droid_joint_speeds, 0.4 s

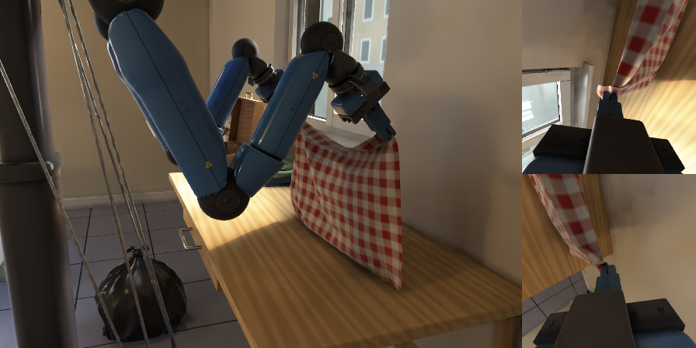R joints 5 18 135 3 -110 -92, 557 -249 1146, 68 -1 -73, 73 -1 68, 2. L joints -3 19 134 -2 -110 -89, 561 199 1145, 68 0 -73, -73 1 -68, 2. Torso joints 711. Base. Camera 42 -926 1264, 34 91 -25, 94 -34 2

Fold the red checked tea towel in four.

[0.01, -0.24, 0.14, 0.00, -0.02, -0.02, 1.00, 0.00, -0.24, 0.14, 0.02, -0.02, 0.01, 1.00, 0.000, 0.000, 0.000, 0.000]
